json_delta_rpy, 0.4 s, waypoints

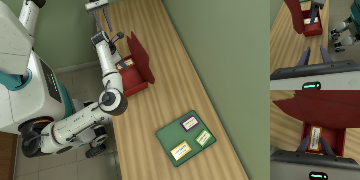R 507 38 972, 34 0 -94, -2 -100 0, 49. L 506 271 1035, -1 -57 -82, -100 2 0, 44. Base. Camera 353 -449 1685, 17 39 -91, 89 -46 -3

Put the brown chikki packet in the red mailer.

{"right": {"position": {"x": 5.2, "y": -1.9, "z": -64.5}, "rotation": {"roll": 0.1, "pitch": 0.0, "yaw": 0.0}, "grip": 0.31}, "left": {"position": {"x": -0.1, "y": -0.2, "z": 0.1}}}
